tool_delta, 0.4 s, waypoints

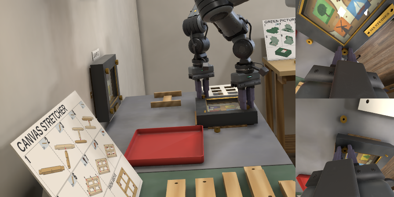R 191 399 1761, 0 100 0, 96 0 29, 21. L 322 400 1526, 0 100 0, 92 0 39, 21. Base. Camera 1349, -2 22 98, 100 10 0

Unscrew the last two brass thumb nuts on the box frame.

R500500501500500495515 L500500500500500495515 B500500500
